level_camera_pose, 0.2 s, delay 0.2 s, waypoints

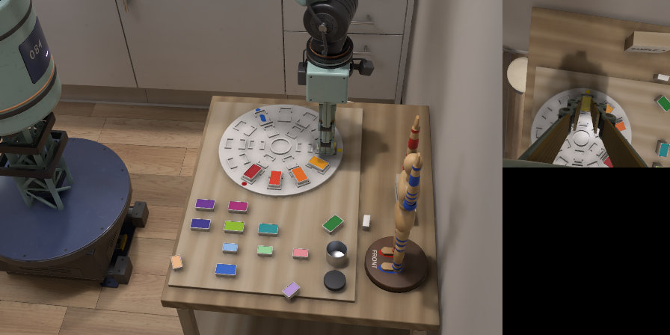R 97 1081 1026, 0 100 0, -14 0 -99, 23. Camera 1129, -5 75 66, 100 6 0
R524770506500600500486500401023

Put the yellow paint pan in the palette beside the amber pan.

R524770506500600500486500401038
